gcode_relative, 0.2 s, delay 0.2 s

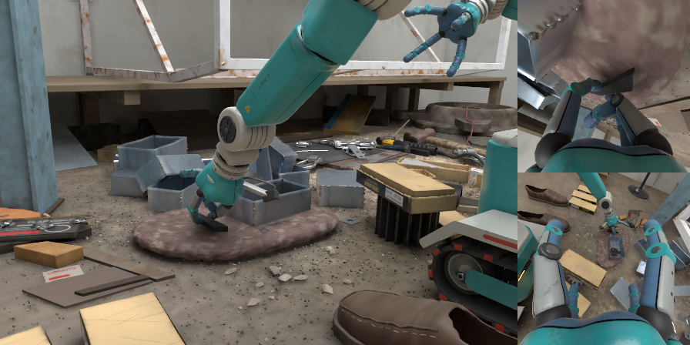R 448 -44 379, 4 89 -46, 87 -26 -42, 126, tips 0 -73 123, 72 0 123, 0 72 123, -72 0 123. L 571 403 60, 55 5 -83, -83 -8 -55, 61, tips 0 -23 85, 13 0 124, 0 -98 106, -13 0 124. Camera -106 763 339, 79 -56 -25, -57 -82 2

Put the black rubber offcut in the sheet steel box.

T2 G91 G1 X2.3 Y-12.7 Z20.2 A3.1 B2.4 C-6.6 S61.4
